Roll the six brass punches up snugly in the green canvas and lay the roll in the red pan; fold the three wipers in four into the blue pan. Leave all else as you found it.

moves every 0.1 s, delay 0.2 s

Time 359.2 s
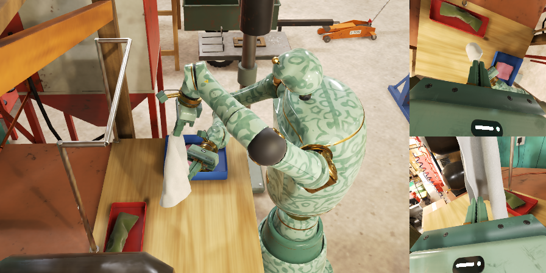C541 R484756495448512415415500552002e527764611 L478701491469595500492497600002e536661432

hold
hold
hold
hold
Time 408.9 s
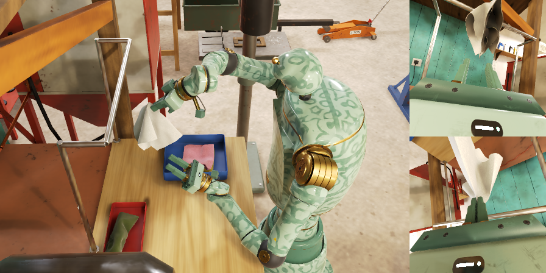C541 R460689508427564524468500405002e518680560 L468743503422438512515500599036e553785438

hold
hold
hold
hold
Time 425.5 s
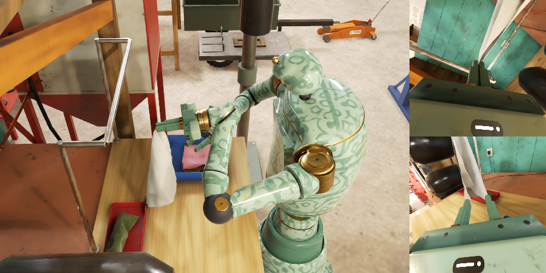C541 R487755532431508428428500570033e556770634 L462699496401514492512529405002e509722435

hold
hold
hold
hold
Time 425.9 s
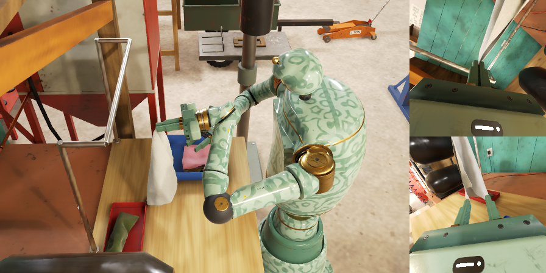C541 R487755532431508428428500570033e556770634 L462699496401514492512529405002e509722435

hold
hold
hold
hold
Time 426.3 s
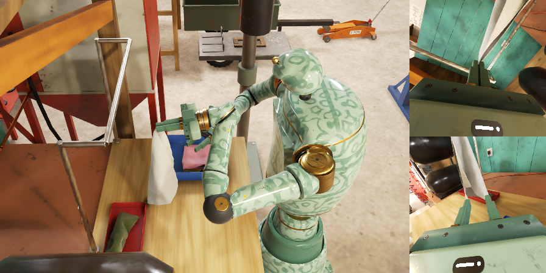C541 R487755532431508428428500570033e556770634 L462699496401514492512529405002e509722435

hold
hold
hold
hold
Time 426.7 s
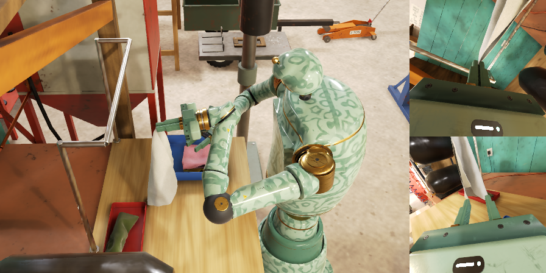C541 R487755532431508428428500570033e556770634 L462699496401514492512529405002e509722435

hold
hold
hold
hold
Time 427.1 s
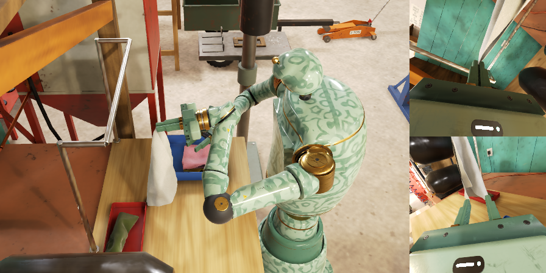C541 R487755532431508428428500570033e556770634 L462699496401514492512529405002e509722435

hold
hold
R495499496499494500500
R490499492499489500500
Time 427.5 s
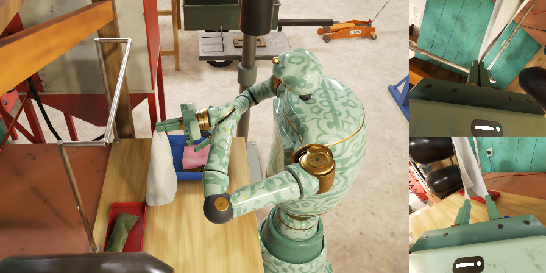C541 R487755532431508428428500570033e556770634 L462699496401514492512529405002e509722435

R488499492499487500500
R488499493499487501500
R489498493499487501500
R489498493499487500500
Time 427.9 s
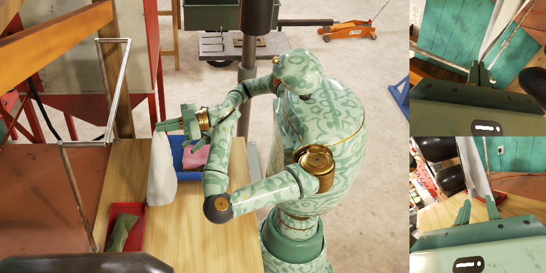C541 R482754528444507417417500556033e547760638 L462699496401514491512529405002e509722435

R489498494499487500500
R488498494499487501500
R488498494499487501500
R489498494499487500500
